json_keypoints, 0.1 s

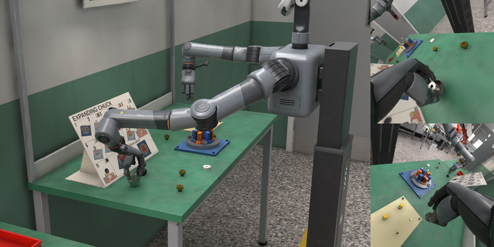R 649 -239 172, 0 0 -100, -35 94 0, 17, tips 17 30 124, 25 63 125, 6 63 125, -13 40 66. L 527 475 50, 0 -1 -100, 26 96 -1, 33, tips 17 -22 123, 26 -72 125, 6 -72 125, -13 -40 67. Base. Camera -458 1934 813, 44 -84 -31, -89 -46 0
{"right": {"points": [649.2, -238.4, 292.0, 655.1, -255.9, 172.0, 642.3, -221.5, 172.0], "thumb": [16.8, 29.9, 124.1], "index": [25.0, 63.4, 124.8], "middle": [5.6, 62.8, 125.1], "ring": [-13.1, 40.0, 66.3]}, "left": {"points": [527.4, 475.2, 169.8, 534.1, 500.2, 49.6, 520.1, 448.8, 49.9], "thumb": [16.9, -22.0, 123.2], "index": [25.8, -71.6, 124.6], "middle": [5.6, -71.9, 124.7], "ring": [-13.1, -40.3, 67.0]}, "base": [0.0, 0.0, 0.000]}

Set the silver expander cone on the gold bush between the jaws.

{"right": {"points": [649.2, -238.5, 292.4, 655.1, -255.9, 172.4, 642.3, -221.6, 172.4], "thumb": [16.9, 29.7, 124.1], "index": [24.7, 63.4, 124.8], "middle": [5.6, 62.6, 125.0], "ring": [-13.2, 40.0, 66.4]}, "left": {"points": [527.6, 474.9, 169.0, 534.6, 500.2, 49.0, 520.5, 449.1, 49.1], "thumb": [17.0, -21.9, 123.2], "index": [25.7, -71.9, 124.6], "middle": [5.6, -71.9, 124.9], "ring": [-13.1, -40.3, 67.1]}}
